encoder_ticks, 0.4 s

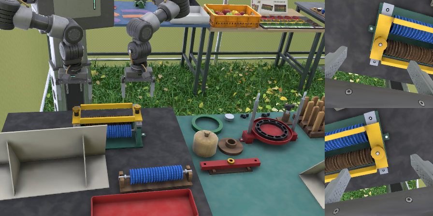R joints 96 16 -112 112 -69 -2 22, 449 -121 216, 0 0 -100, -31 -95 0, 110. L joints 93 16 -107 93 -73 2 -31, 528 128 217, 0 0 -100, -30 -95 0, 110. Torso joints 873. Base. Camera 1657 -413 957, -72 43 -54, 47 88 7
3142,2234,772,3325,1265,2026,2303,110,3105,2231,829,3107,1212,2068,1698,110,873,0,0,2048

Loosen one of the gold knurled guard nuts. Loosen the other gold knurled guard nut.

3137,2237,782,3321,1255,2026,2424,70,3134,2221,778,3111,1258,2093,1584,70,869,0,0,2048
